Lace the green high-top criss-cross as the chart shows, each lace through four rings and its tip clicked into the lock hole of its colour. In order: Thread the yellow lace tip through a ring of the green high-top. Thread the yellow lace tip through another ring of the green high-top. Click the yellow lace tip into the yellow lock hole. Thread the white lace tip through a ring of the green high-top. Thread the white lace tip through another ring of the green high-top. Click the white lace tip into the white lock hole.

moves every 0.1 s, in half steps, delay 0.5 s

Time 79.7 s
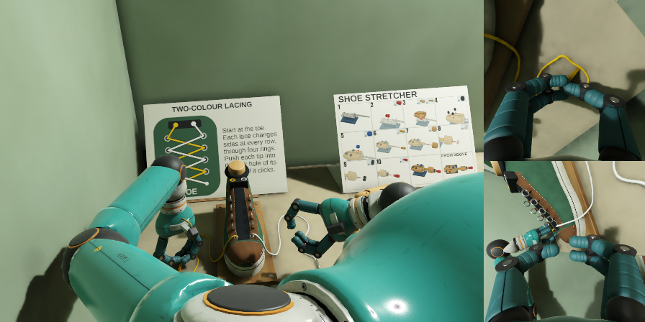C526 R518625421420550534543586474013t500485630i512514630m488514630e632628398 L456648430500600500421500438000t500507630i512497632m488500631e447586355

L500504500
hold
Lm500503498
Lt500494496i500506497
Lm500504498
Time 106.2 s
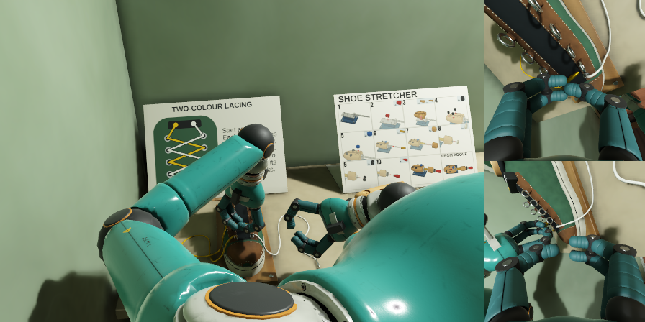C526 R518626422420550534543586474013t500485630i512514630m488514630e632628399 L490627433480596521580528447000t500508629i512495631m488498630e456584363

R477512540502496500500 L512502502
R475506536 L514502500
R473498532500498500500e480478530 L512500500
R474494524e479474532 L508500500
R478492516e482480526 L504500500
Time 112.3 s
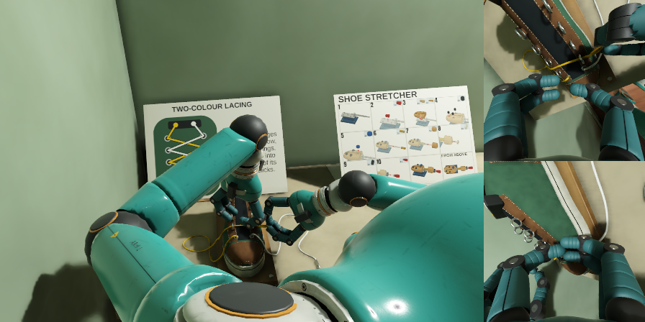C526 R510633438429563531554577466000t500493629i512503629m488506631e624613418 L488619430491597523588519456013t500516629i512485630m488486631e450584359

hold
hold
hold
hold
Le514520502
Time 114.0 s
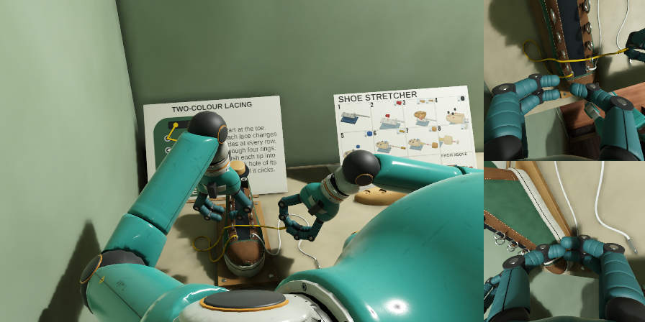C526 R518634438441577525568564464000t500493629i512503629m488506631e626605422 L484618430507597525597499475013t500516629i512485630m488486631e451595354

R558518505487496466500 L484508492503462460500
R560522505487496466500 L486510492505462460500
R562524505489496468500 L486514490505464460500
R564526503489496468500 L488514490505464460500
R564530505491496470500 L490514490505462460500e527562450
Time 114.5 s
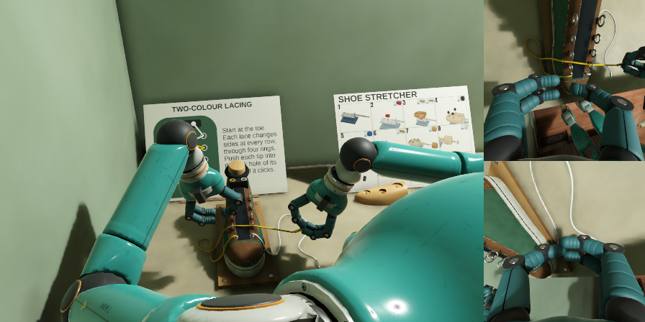C526 R530637439463592515583540462000t500493629i512503629m488505631e626596427 L480617428529589534595468503013t500516629i512485630m488486631e446603344

R554530505494498480500 L490516488505462460500e535564451
R542532503496500490500 L490516488505464460500
R528530500498500496500 L490514490505464462500
R518526500 L490514492505466466500
R510520500 L492512494502476474500
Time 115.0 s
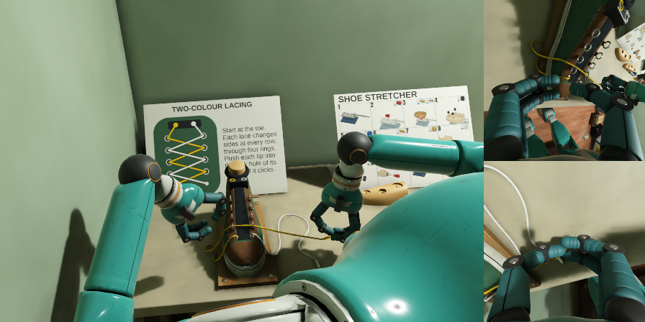C526 R548644440493600503592508462000t500493629i512503629m488505630e627591429 L476620426546573551569434531013t500516629i512485630m488486631e449618331

R506514500 L496506496502484484500
L498504498502492492500
hold
hold
hold
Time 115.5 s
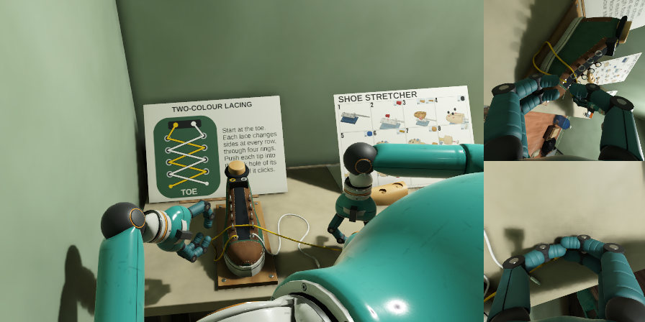C526 R557652440500600501593500463000t500493629i512503629m488505630e632592427 L473624424549553569528415545013t500516629i512485630m488486631e459631319

hold
hold
hold
R498500500
hold
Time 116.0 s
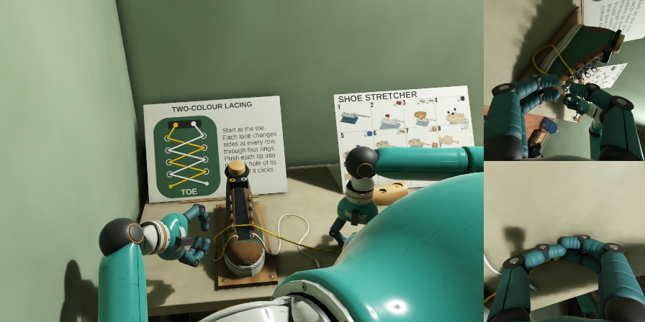C526 R558653440500600501593501463000t500493629i512503629m488505630e632593426 L473624423548550572521413545013t500516629i512485630m488486631e460632317

hold
Rt500503498m500499500
Rt500502499i500499500
Rt500501500
Rt500499500i500501500m500501500
Rt500497500i500502500m500502500
Rt500496500i500504500m500504500
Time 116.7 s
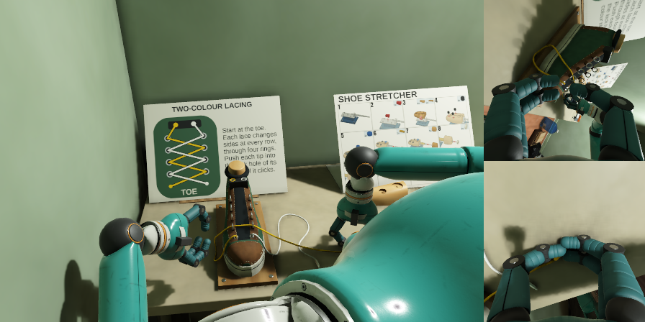C526 R557653440500600501593501463000t500493629i512503629m488505630e632593426 L473624423548550572522413545013t500516629i512485630m488486631e460632317

Rt500495500i500505500m500505500
R500498500t500488500i500513500m500513500
Rt500486500i500517501m500516500
hold
hold
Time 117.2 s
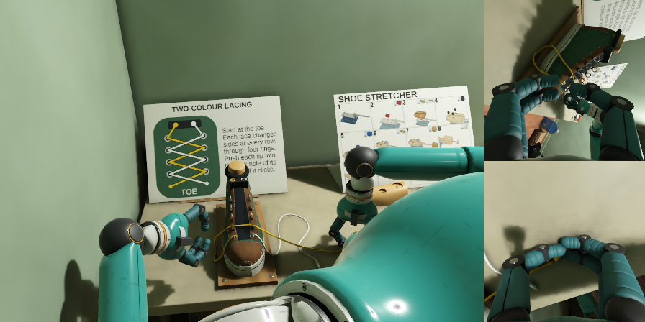C526 R557653440500600501593501463000t500492629i512504630m488506631e632593426 L473624423548550572522413545013t500516629i512485630m488486631e460632317

hold
hold
Rt500499500
hold
hold
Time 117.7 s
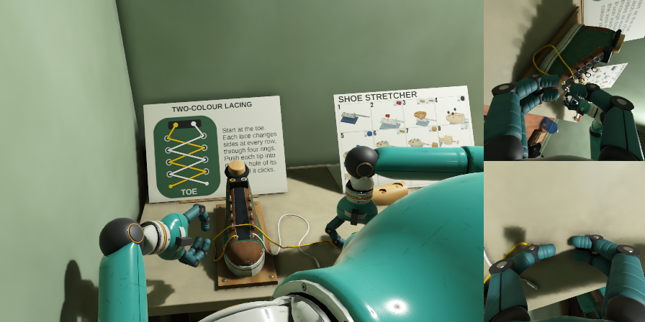C526 R557653440500600501593501463028t500477629i512521631m488522631e632593426 L473624423548550572522413545013t500516629i512485630m488486631e460632317

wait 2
R500492500
R500482500500502500500
R496470498500514500500
R490462494500528500500
R484466492500546500500e482506506
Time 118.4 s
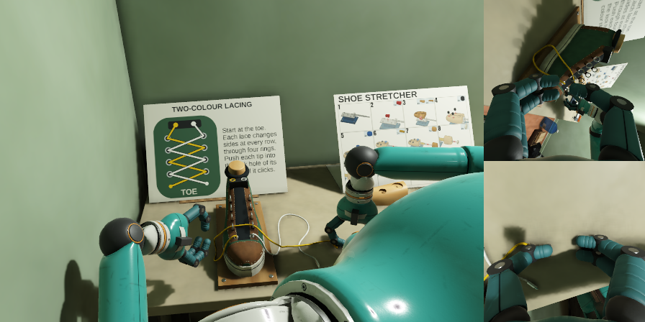C526 R557653440500600501593501463032t500475629i512523631m488524631e632593426 L473624423548550572522413545013t500516629i512485630m488486631e460632317

R480476494500560500500e476514504
R480488492500566500500e476518502
R478494492500568500500 L500498500
R478502490498568500500e476508504
R478502492500568500500e478496508
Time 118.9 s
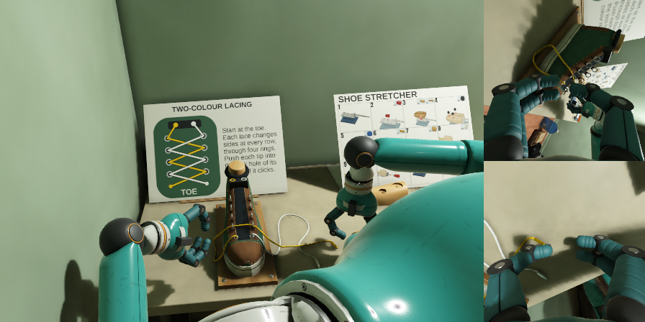C526 R555645439500600501583501444032t500475629i512523631m488524631e630591428 L473624423548550572522413545013t500516629i512485630m488486631e460633317

R478502492500568500500
R478502490500568500500e480504506
R480504492500566502500e484496506
R480506492502562502500e486504502
R486506494502546502500
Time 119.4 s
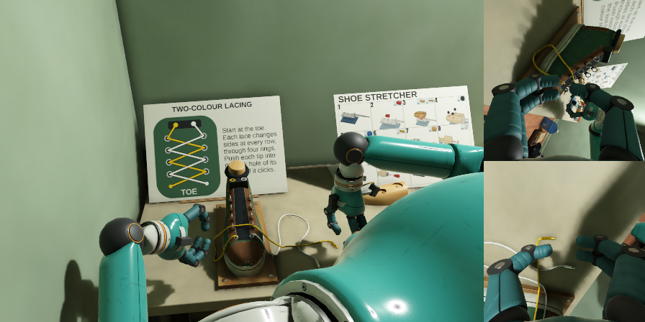C526 R549643437501600501532500405032t500475629i512523631m488524631e623594429 L473624423548550572522413545013t500516629i512485630m488486631e460632317

R492506496500528502500
R496502498500514500500
R498500500500504500500
hold
hold
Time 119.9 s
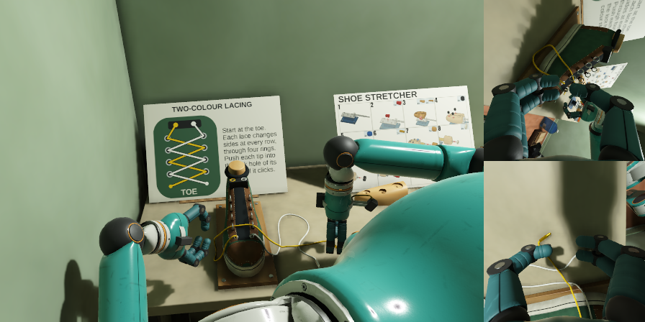C526 R544645434500600501475501403032t500475629i512523631m488524631e619596429 L473624423548550572522413545013t500516629i512485630m488486631e460632317

hold
R500500504500510500500
R500498510500522500500
R500494518500540500500
R498492524500556500500e498484508
R498494528500566502500e498482508
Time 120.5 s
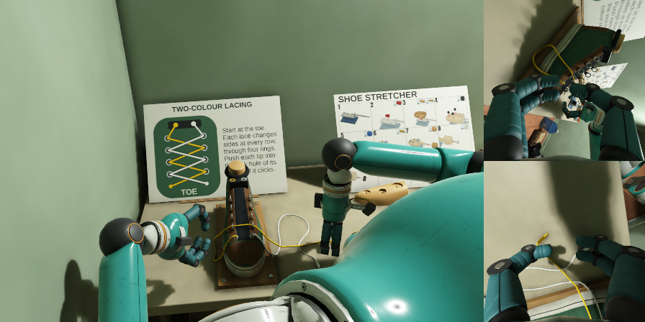C526 R544645434500600501469501405032t500475629i512523631m488524631e618596429 L473624423548550572522413545013t500516629i512485630m488486631e460632317

R499494530500568502500
R497496530500568502500
R497498532500568500500
R497502532500570500500
R497506530500570502500
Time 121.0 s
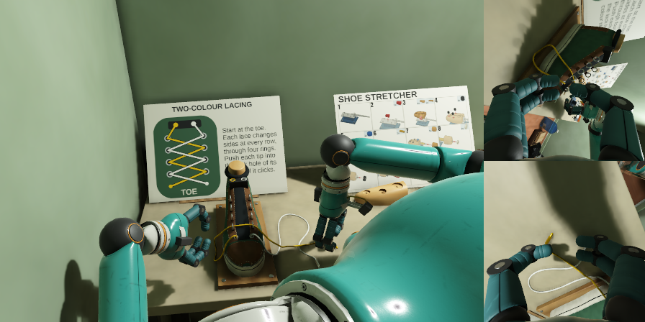C526 R543644439500600501438501422032t500475629i512523631m488524631e617594430 L473624423548550572522413545013t500516629i512485630m488486631e460632317

R500508528500566502500
R500506526500560500500
R500504522502546500500
R498504514502528500500
R500502506500514500500
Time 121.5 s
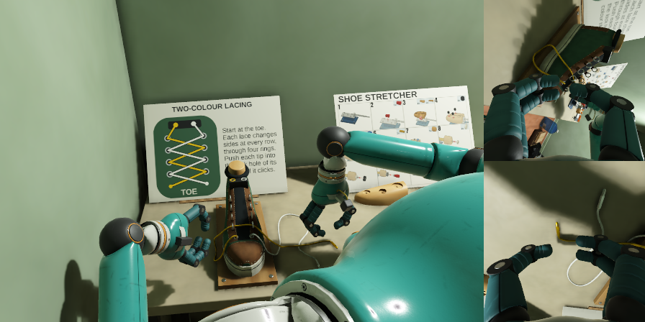C526 R543644447500600501403500477032t500475629i512523631m488524631e615597430 L473624423548550572522413545013t500516629i512485630m488486631e460632317

hold
hold
hold
hold
R504504492500494500500t500506500i500495500m500495500
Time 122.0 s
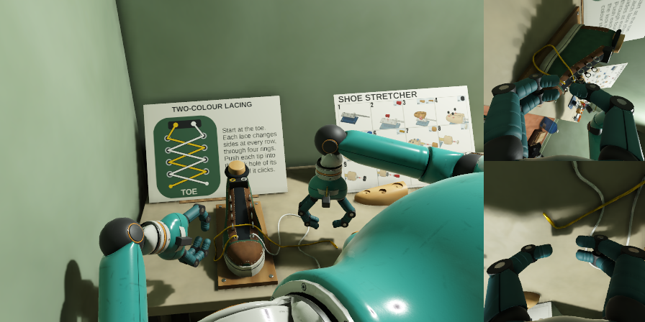C526 R542645453500600501402500520032t500475629i512523631m488524631e613599429 L473624423548550572522413545013t500516629i512485630m488486631e460632317

R508510482500488500500
R514518472500482500500i500495500m500495500
R517524466500478500500i500497500m500497500
R512530478500484500500t500498500m500499500
R504528494t500501499i500497499m500497499
R500522500t500499500i500499500m500499500
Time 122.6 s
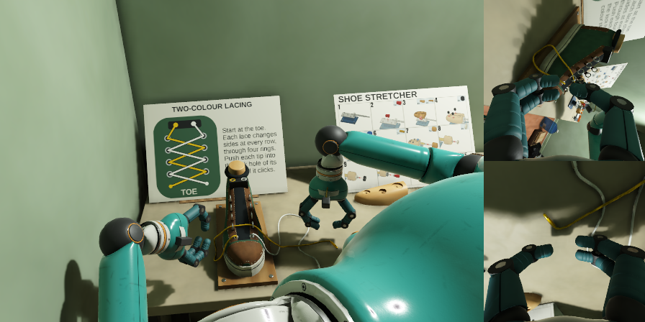C526 R544646451500600501401500517025t500479629i512520631m488521631e614599429 L473624423548550572522413545013t500516629i512485630m488486631e460632317

R498514502t500503499i500497499m500497499
Rt500501500i500501500m500500501
Rt500501501
Ri500502501
hold
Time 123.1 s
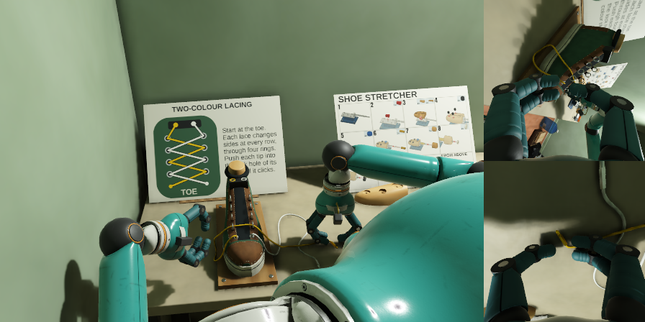C526 R546653446500600501400500506020t500480629i512517630m488517630e618602426 L473624423548550572522413545013t500516629i512485630m488486631e460632317

Rm500501500
hold
hold
R500504500i500502501
R500506500
hold
Rt500500501
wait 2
R498506502t500505501i500496501m500495501
Rm500495500
Rt500504500i500496500m500495500
R500506502t500503500i500495500m500495500
Ri500495500m500495500
Rt500502501
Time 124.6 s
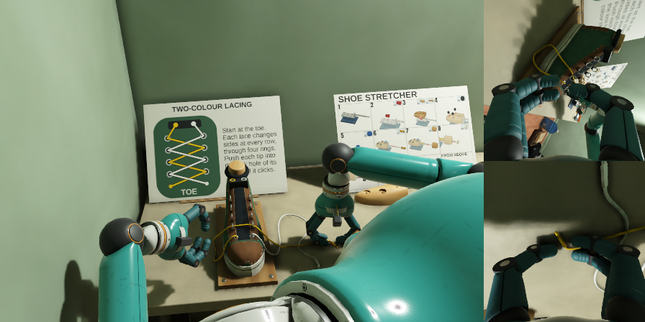C526 R546653447500600501400500506017t500483629i512517630m488516630e618602426 L473624423548550572522413545013t500516629i512485630m488486631e460632317

Rt500503501i500496501m500496501
Rt500503501i500496501m500496501
Rt500503501i500496501
Rt500504500m500497500
Rt500499500i500500501m500500499
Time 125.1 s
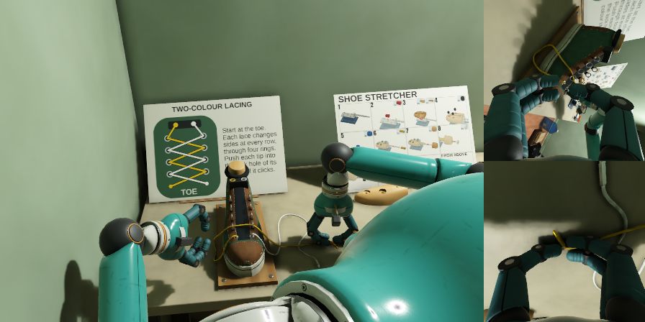C526 R545654447500600501400500506004t500488629i512509630m488509630e618602426 L473624423548550572521413545013t500516629i512485630m488486631e460632317

Rt500501499i500498499m500499499
Rt500503497i500497498m500498498
Ri500497498m500497498
R502504500
R502498500t500503499i500496499
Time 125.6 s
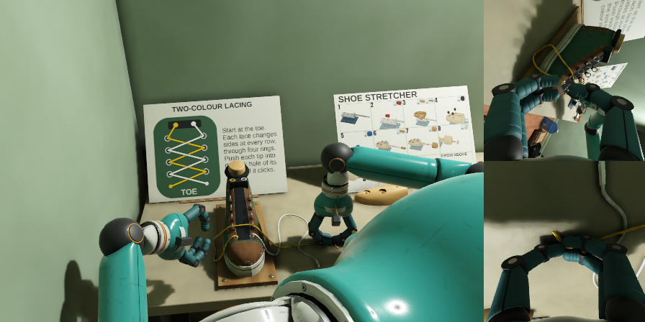C526 R545653447500600501400499506000t500492629i512506631m488504630e618602426 L473624423548550572522413545013t500516629i512485630m488486631e460632317

R502490500
R500478500
R500470500t500502499i500498499m500500501
R500474500
R500484500
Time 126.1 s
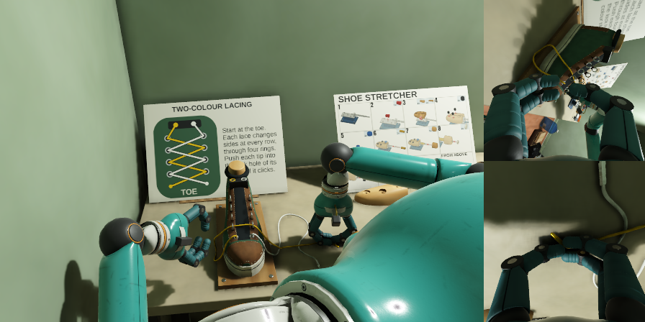C526 R546654447500600501400500506000t500492628i512506630m488503629e618602426 L473624423548550572522413545013t500516629i512485630m488486631e460632317

R500492500
hold
hold
hold
R498486498502504504500
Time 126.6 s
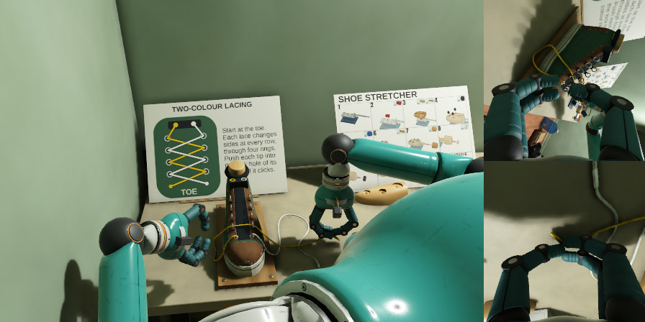C526 R546647447500600501400500506000t500492629i512506630m488503630e618600428 L473624423548550572522413545013t500516629i512485630m488486631e460632317

R494464494504508512500
R490434490506516522500
R488408488508524528500
R486394488509528532500
R484390486509530536500
R484390486509530536500
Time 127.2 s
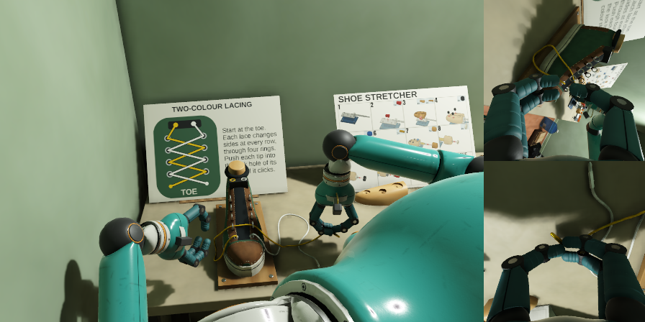C526 R545643447495600503401495509000t500492629i512506630m488503630e619599428 L473624423548550572522413545013t500516629i512485630m488486631e460632317

R484390486509530536500
R482390486507528536500e512458512
R482390486505526534500e508450516
R482390486503524532500e490462514
R482388486501522532500e478468516
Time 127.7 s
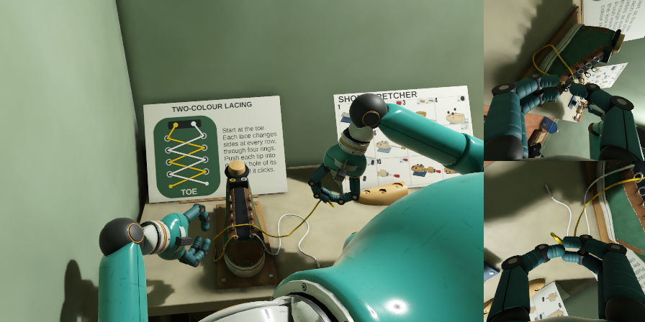C526 R540614444467593516413463532000t500492629i512506630m488503630e626594428 L473624423548550572522413545013t500516629i512485630m488486631e460632317

R484388486499520532500
R486392488499518532500e488452516
R486388488499514532500e496438512
R486388488499514532500
R486388488499514534500
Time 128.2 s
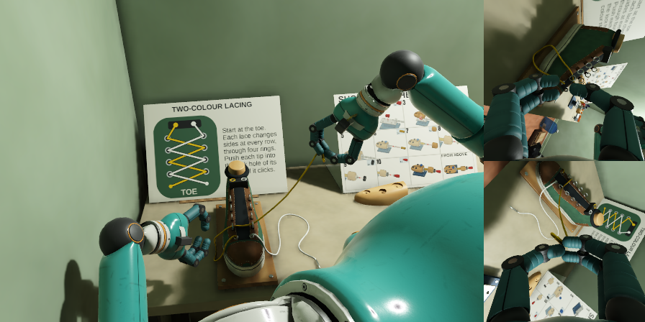C526 R535582440445577532440437549000t500492629i512506630m488503630e625583432 L473624423548550572522413545013t500516629i512485630m488486631e460632317

R486390490497514534500
R484390490495516534500
R482394488493520536500
R478416488487526536500
R474452490478532530500e472448502
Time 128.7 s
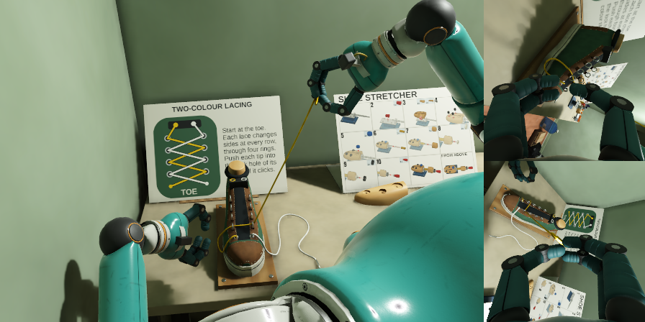C526 R531551437430558541470423557000t500492629i512506630m488503630e620569436 L473624423548550572522413545013t500516629i512485630m488486631e460632317

R474518498468534515500e494460498
R480578504462534503500e512476496
R486608508460530495500e510496500
R488612508462526491500e502504500
R486612508462526487500e490510502
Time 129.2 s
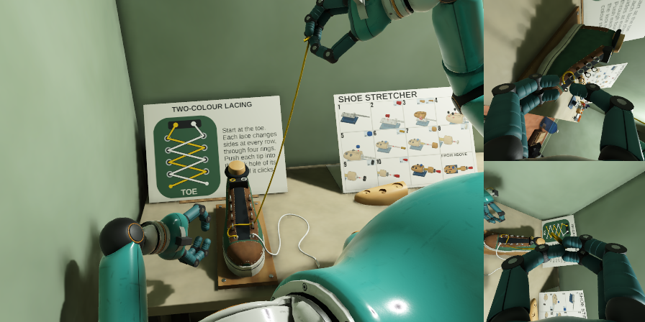C526 R525526434425541553508427568000t500492629i512506630m488503630e610555437 L473624423548550572522413545013t500516629i512485630m488486631e460632317

R484610506464526487500e478516504
R482614508466528483500e472514504
R482612508468532479500e464502503
R480608508470534478500e454498501
R480614508468534473500e444502501
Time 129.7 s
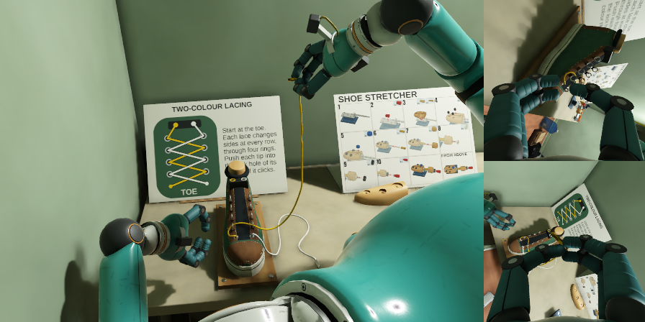C526 R521553436444563554528453584000t500492629i512506630m488503630e610553437 L473624423548550572522413545013t500516629i512485630m488486631e460632317

R478608508472534472500e434508499
R474610508475534470500e426508495
R468606505476530472500e422518491
R462594503482526476500e420532485
R456578499486522482500e420536481
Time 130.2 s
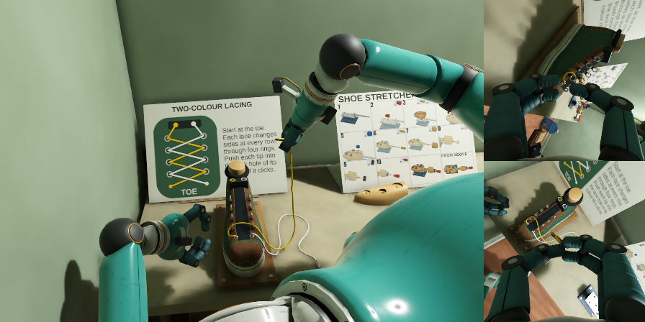C526 R516586437474586543547472584000t500492629i512506630m488503630e599555438 L473624423548550572522413545013t500516629i512485630m488486631e460632317

R450556495492516486500
R446548493494512488500
R446542495496510490500
R458536501498506494500
R474530508
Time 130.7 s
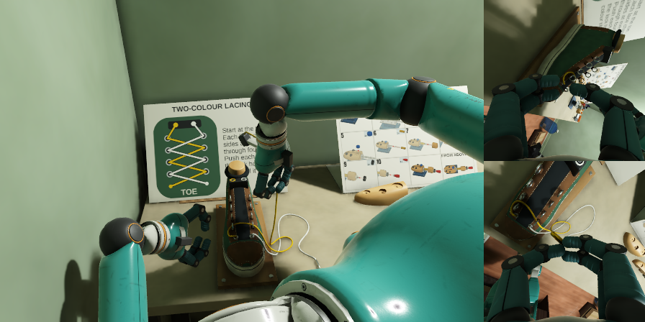C526 R507613438508596528562474574000t500492629i512506630m488503630e577561435 L473624423548550572522413545013t500516629i512485630m488486631e460632317

R486520508
R494512504500500502500
R498506502
hold
hold
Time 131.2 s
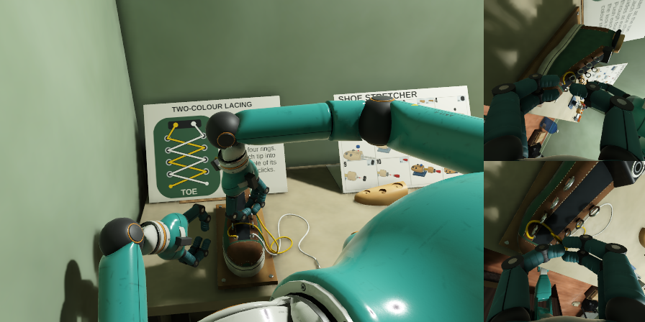C526 R496624438518596523566470569000t500492629i512506630m488503630e560567427 L472624423548550572522413545013t500516629i512485630m488486631e460632317

hold
hold
R498500502498496498500 L500502506500502500500
R496502504496494494500 L500504516500504500500
R492504506494492492500 L500508528500506500500
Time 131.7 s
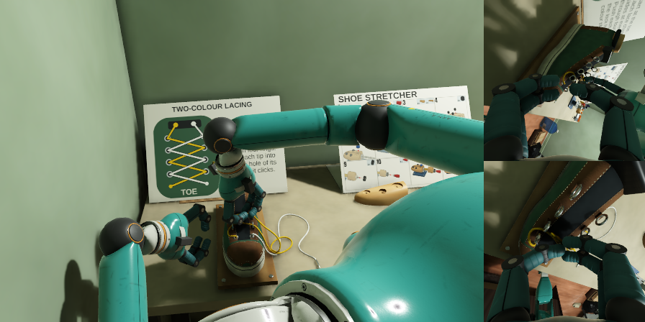C526 R495626438518596523566471569000t500492629i512506630m488503630e560568427 L473624423548550572522413545013t500516629i512485630m488486631e460632317

R490506506494490494500m500499499 L499512538502510500500
R490506506496494496500 L501514542502512500500
R490504502 L501512544500512500500
R488502500i500497499m500499500 L505508544500512500500
R488502500 L509506540500514502500
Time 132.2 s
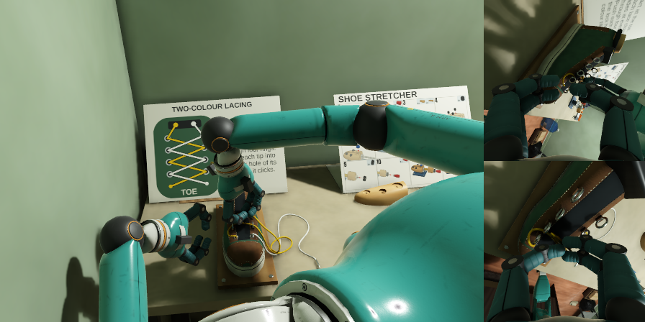C526 R494626439520596522562471573000t500492629i512506630m488503630e557567425 L473625427550550571523413544013t500516629i512485630m488486631e460631320

R488502498 L513502538500520502500
R488502498 L515498534500524500500
R492500500 L518496526500524500500
R494500500 L518494516500522500500
L512494510500516500500
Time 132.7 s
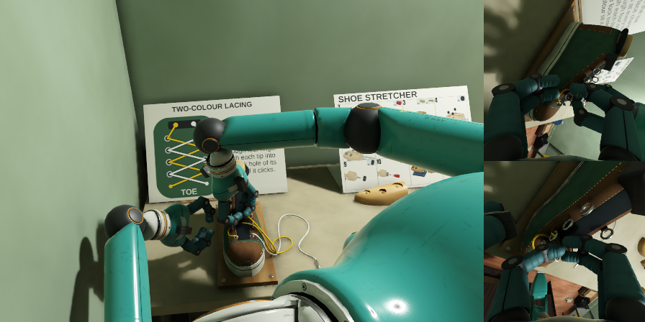C526 R491627439521596520559471575000t500492629i512506630m488503629e554568423 L474628438559549564528413540013t500516629i512485630m488486631e459625333

L506496506500510500500
R496500502
hold
L500500500
hold
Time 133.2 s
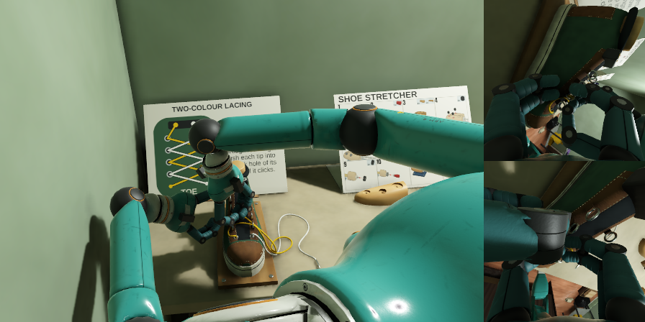C526 R490627439521596520559471575000t500493629i512506630m488503630e552568422 L479627444571549551536413534013t500516629i512485630m488486631e459615345

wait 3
L498502502
hold
L498500502
hold
hold
L500500498498500502500
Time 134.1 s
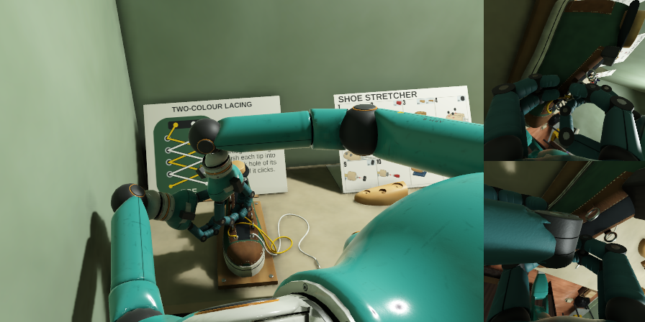C526 R490627439521596520559471575000t500493629i512506630m488503630e552568422 L480626445572549549537413533013t500516629i512485630m488486631e459614345

L504502496496500502500
L508502494494500504500
L512502492492500504500
L512500494494500502500
L512500498
L508500500
L504500500
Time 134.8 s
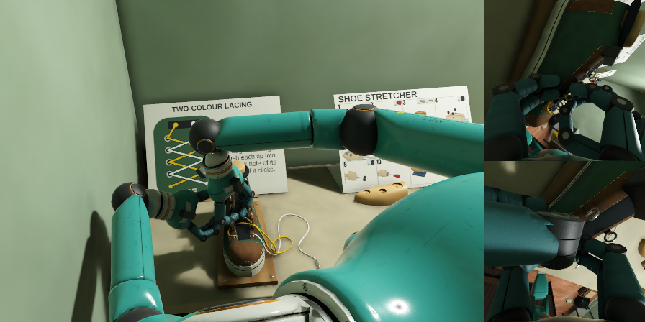C526 R490627439521596520559471575000t500493629i512506630m488503630e552568422 L480626444571551548538414535013t500516629i512485630m488486631e459614345

hold
hold
hold
L502500500t500495500i500505500m500505500
L506498500
